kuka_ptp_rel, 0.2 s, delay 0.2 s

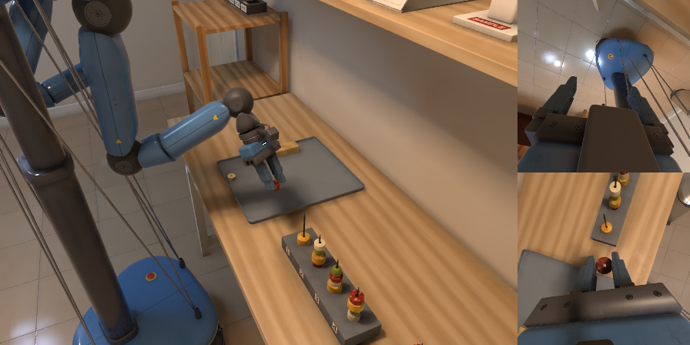R joints 29 -12 131 -22 -97 -138, 329 -450 185, 11 -49 -87, -98 -21 -1, 29. L joints 4 -43 144 0 -102 -4, 180 222 132, 0 0 -100, 0 -100 0, 94. Torso joints 816. Base. Camera -167 -1077 816, 46 65 -60, 80 -60 -4

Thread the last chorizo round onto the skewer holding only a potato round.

R: PTP_REL {A1 0.73, A2 0.56, A3 -0.59, A4 0.05, A5 0.28, A6 -0.61}
R: GRIP(27.3)
